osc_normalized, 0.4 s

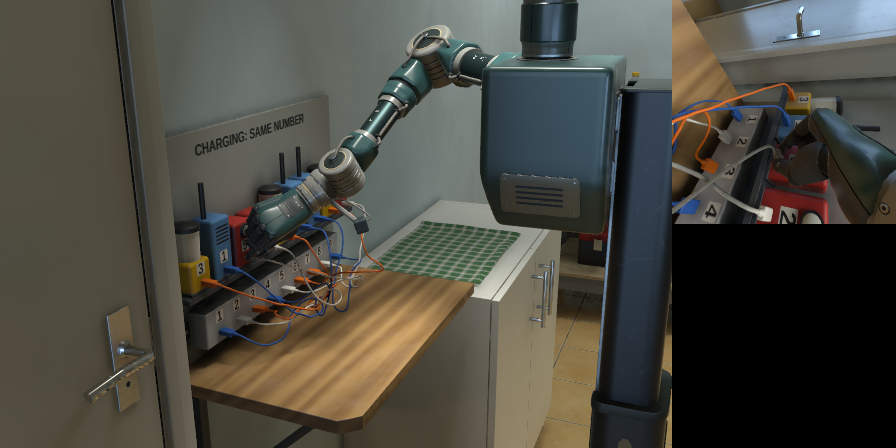R 569 -24 182, 69 -1 -72, 11 99 9, 0, tips 15 37 124, 16 58 126, 7 46 63, -10 43 55, -22 42 51. Base. Camera -146 1043 625, 43 -85 -29, -90 -44 -3

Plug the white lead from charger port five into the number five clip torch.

[0.007, 0.002, 0.006, 0.000, 0.000, 0.000, 1.00, 0.000, 0.000, 0.000, 0.000, 0.000, 0.000, 0.000, 0.000, 0.000, 0.000, 0.000, 0.000, 0.000, 0.000, 0.000, 0.000, 0.000, 0.000]
